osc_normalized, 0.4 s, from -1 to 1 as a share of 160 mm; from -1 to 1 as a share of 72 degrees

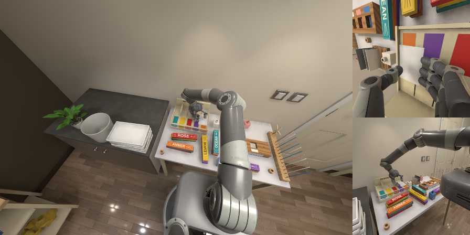R 692 101 111, 0 -51 -86, -1 86 -51, 41, tips 0 -34 176, 30 31 178, 0 31 178, -30 31 178. Base. Camera 13 173 950, 59 14 -79, 22 -97 0

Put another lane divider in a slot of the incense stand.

[-0.001, -0.018, 0.017, -0.004, -0.001, 0.000, 0.44, 0.000, 0.000, 0.000, 0.000, 0.000, 0.000, 0.000, 0.000, 0.000, 0.000, 0.000, 0.000, 0.000, 0.000, 0.000]
